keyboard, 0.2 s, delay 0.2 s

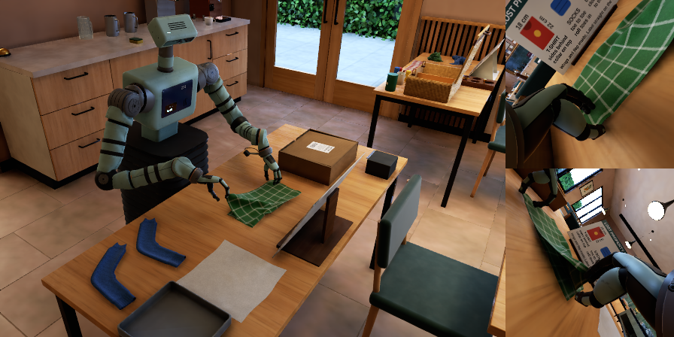R -100 904 1332, 44 85 -29, 87 -48 -8, 27, tips 13 19 104, 18 59 105, 4 59 106. L 106 955 1546, 0 100 0, -72 0 70, 32, tips 13 -17 104, 18 -61 106, 4 -61 105. Base. Camera 968, 1 50 87, 100 -2 0

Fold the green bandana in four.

R> d29 r24 s7 i1 j1 x15 thumb 0 2 0 index 0 -3 0 middle 0 -4 0
